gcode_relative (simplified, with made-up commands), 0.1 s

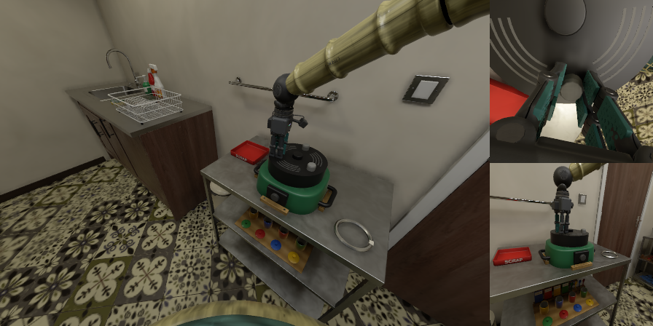R 698 -41 178, 0 0 -100, -93 36 0, 26. Camera 137 12 529, 79 11 -60, 14 -99 0

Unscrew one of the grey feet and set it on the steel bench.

G91 G1 X0.0 Y-0.1 Z0.0 A-0.1 B0.0 C12.7 S0.4
